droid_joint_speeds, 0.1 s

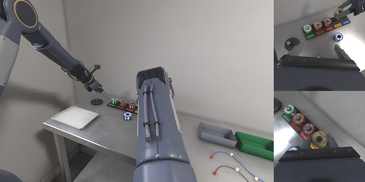R joints -20 78 -40 36 51 49 125, 768 -13 77, 43 40 -81, 68 -73 0, 54. L joints -13 39 -28 88 49 33 98, 637 205 145, 53 -36 -77, -56 -83 0, 110. Torso joints 539. Camera 5 -155 468, 90 21 -38, 26 -96 8

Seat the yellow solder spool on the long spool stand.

[0.03, 0.07, 0.06, 0.06, 0.03, -0.12, -0.09, 0.60, 0.00, 0.00, 0.00, 0.00, 0.00, 0.00, 0.00, 0.00, 0.000]
